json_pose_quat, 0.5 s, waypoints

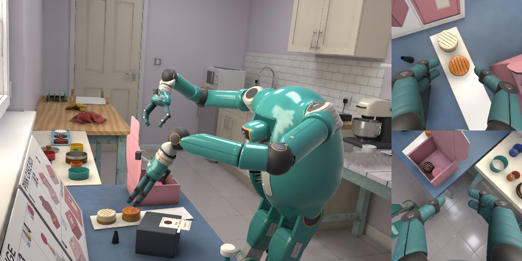R 500 -271 238, 35 42 -84, 77 -64 0, 44, tips 0 -31 146, 12 30 147, -12 30 147. L 653 173 91, 47 -21 -86, -38 -93 2, 66, tips 0 42 145, 12 -41 147, -12 -41 146. Base. Camera 894 1283 560, -35 -91 -21, -94 34 9
{"right": {"position": [0.500, -0.271, 0.238], "rotation": [0.122, -0.868, -0.407, -0.258], "gripper": 0.044, "thumb": [0.000, -0.031, 0.146], "index": [0.012, 0.030, 0.147], "middle": [-0.012, 0.030, 0.147]}, "left": {"position": [0.653, 0.173, 0.091], "rotation": [0.061, 0.946, -0.183, 0.261], "gripper": 0.066, "thumb": [0.000, 0.042, 0.145], "index": [0.012, -0.041, 0.147], "middle": [-0.012, -0.041, 0.146]}, "base": [0.000, 0.000, 0.000]}

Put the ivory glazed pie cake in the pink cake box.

{"left": {"position": [0.737, 0.162, 0.083], "rotation": [0.053, 0.939, -0.112, 0.321], "gripper": 0.067}}
